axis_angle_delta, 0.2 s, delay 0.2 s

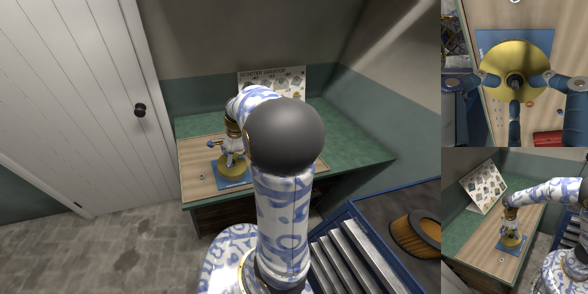R 450 27 97, 0 0 -100, 91 -42 0, 45, tips 0 -31 133, 27 16 133, -26 15 133. Base. Head -8 47. Camera 19 140 645, 68 -10 -73, -14 -99 0

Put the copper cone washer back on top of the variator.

position: 2.5 -5.2 3.5; rotation: -0.12 0.94 -0.33 0.2; gripper: 3.0; thumb: 0.0 0.8 -0.2; index: -0.8 -0.5 -0.3; middle: 0.8 -0.5 -0.3
base: 0.0 0.0 0.0
head: -0.1 0.0
